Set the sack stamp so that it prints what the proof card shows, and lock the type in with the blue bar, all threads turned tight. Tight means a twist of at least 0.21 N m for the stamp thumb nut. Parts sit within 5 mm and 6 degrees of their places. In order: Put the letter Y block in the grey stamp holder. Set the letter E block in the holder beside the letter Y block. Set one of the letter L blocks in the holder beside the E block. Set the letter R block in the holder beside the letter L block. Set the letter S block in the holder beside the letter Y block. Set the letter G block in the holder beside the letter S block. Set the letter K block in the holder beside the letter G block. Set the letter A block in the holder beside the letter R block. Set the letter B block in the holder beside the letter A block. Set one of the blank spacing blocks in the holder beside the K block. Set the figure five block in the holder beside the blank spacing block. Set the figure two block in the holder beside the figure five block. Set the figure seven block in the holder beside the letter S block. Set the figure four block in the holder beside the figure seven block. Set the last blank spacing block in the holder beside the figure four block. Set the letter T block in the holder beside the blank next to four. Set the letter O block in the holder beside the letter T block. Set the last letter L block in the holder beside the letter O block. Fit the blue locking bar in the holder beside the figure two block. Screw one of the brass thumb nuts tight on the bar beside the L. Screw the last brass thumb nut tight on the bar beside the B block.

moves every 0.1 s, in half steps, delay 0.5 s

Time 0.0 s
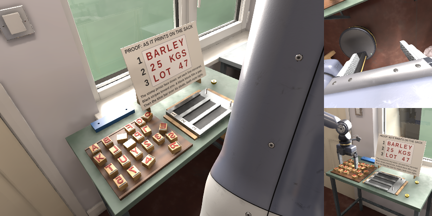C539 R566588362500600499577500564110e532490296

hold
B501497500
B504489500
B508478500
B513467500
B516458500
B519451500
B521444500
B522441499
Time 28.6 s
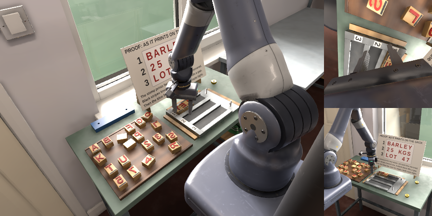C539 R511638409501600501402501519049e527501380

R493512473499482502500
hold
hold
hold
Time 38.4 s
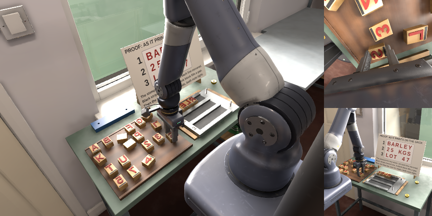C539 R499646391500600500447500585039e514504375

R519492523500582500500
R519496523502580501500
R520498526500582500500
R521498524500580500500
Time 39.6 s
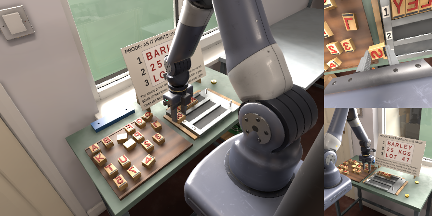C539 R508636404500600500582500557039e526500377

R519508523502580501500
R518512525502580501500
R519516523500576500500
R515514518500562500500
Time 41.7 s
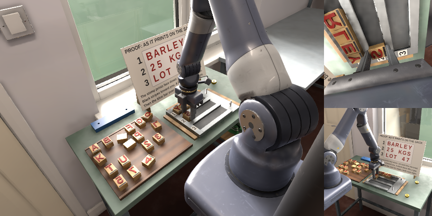C539 R518648417500600500564500423039e529509391

hold
hold
hold
R501474498
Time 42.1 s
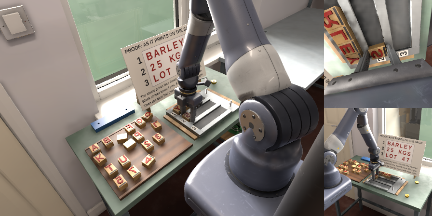C539 R517649417500600500564500423049e528510392

R497450498
R473450498
R444462497500500500497
R412474496
R392484494
R385494494499498502500
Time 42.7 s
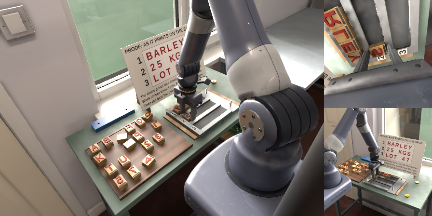C539 R517646417500600500564500423049e529509390

R382502495
R384512496
R394522495
R419526496
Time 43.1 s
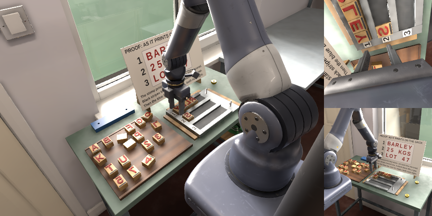C539 R503638416501600500564500423046e524504383

R450522498
R478512498
hold
hold
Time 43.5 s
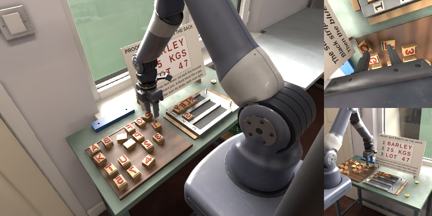C539 R478640415500600500565500424046e511509380

R502498501
R502500501
R503512502500498500500
R506526501
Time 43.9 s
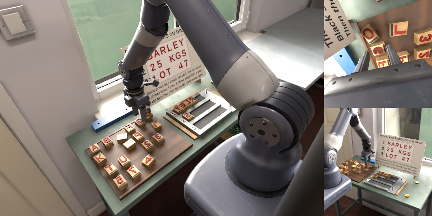C539 R468644414500600500565500424046e503516381

R503528502
R503522499
R501514498
hold
hold
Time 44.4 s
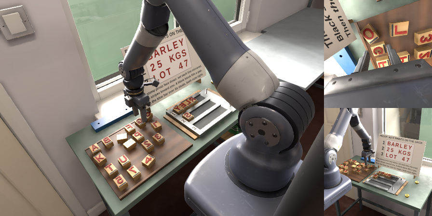C539 R468645415500600500565500424046e503516381

R503498499502500501483
hold
hold
hold
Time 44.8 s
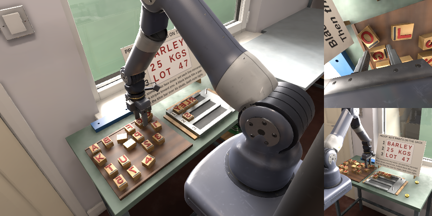C539 R468650415500600500565500424046e501520383

hold
hold
R502468501
R506438501
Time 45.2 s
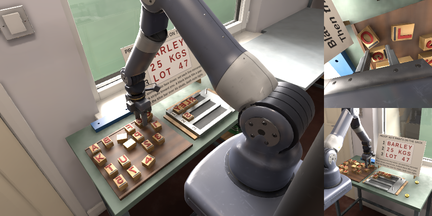C539 R468650415500600501565501424040e501520383

R533434503
R568452508
R601468514
R622482517
R634494517
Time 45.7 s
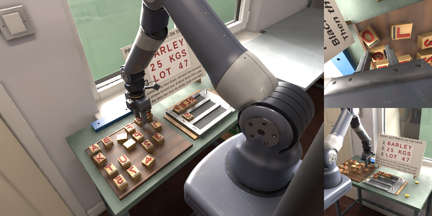C539 R468646415500600501565501424039e502518382

R636500518499502497500
R631508518
R624516518
R599520513
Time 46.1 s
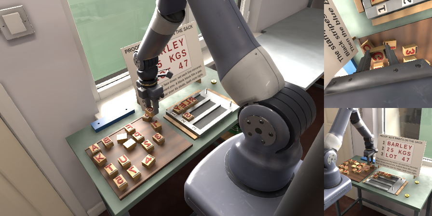C539 R484637417499600500565501424039e513508380

R571520510
R536512505
hold
hold
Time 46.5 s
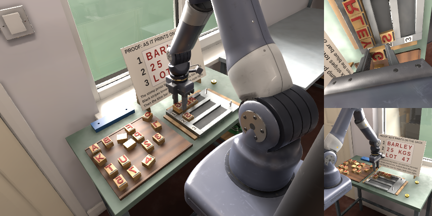C539 R513637421499600500564500424039e528504384

hold
R501518498500502500500
R499534497
R498534499
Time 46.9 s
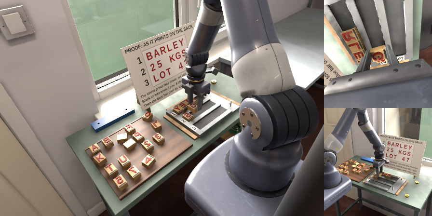C539 R525641423500600500565500424039e536505389

R500524500
R500516500
R499512497
R498506496
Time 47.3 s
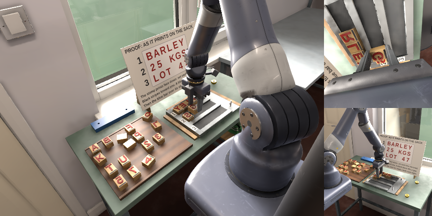C539 R525643423500600500564500423039e536506390

R499500497502500501510
R499500497
hold
hold
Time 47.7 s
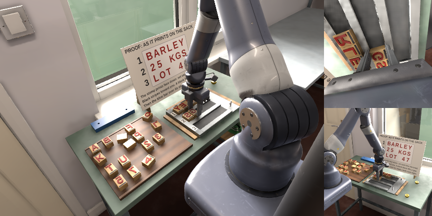C539 R525648423500600500564500423039e534510394

hold
hold
R501474498498500499500
R496452495
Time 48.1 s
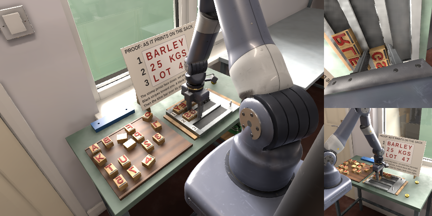C539 R525649423500600501564501423049e534511394

R473452484
R445466467500498500497
R419480452
R401486439499496502500
R393490434499496502500
R395494435499496502500
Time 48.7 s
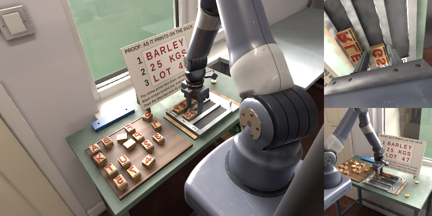C539 R524643422500600500564500423049e533506388

R395496435499496502500
R395498435
R393498434499496502500
R393500434
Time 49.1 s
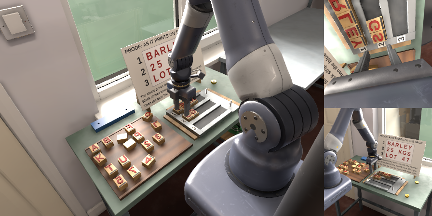C539 R508639413500600500565500424046e525503382

R393500434499496502500
R392500435499496502500
R394504436499496502500
R395510435499496502500
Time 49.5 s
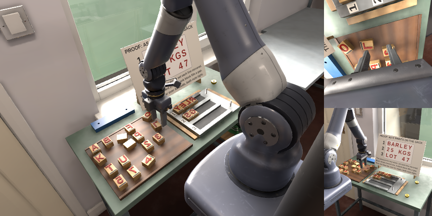C539 R485638399501600500567500426046e512503372

R396518436
R405524441499498502500
R424522455499496502500
R450514470
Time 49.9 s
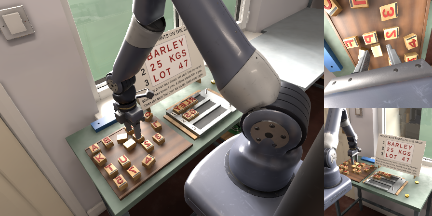C539 R462638384501600500569500428046e500507362

R476506486
hold
R500498500
hold
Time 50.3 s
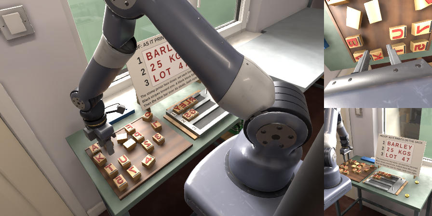C539 R440642371501600500571500430046e487515354

R500500500
R501512503500502500500
R501524503500504500500
R502528504
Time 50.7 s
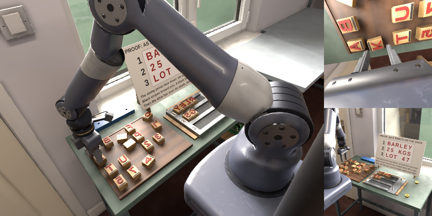C539 R433644367500600500572500430046e483519352

R503524502
R502514501
hold
R503500499
R503498499500500500483
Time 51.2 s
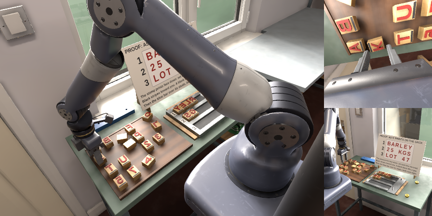C539 R432647367500600500571500429046e482521353

hold
hold
hold
hold
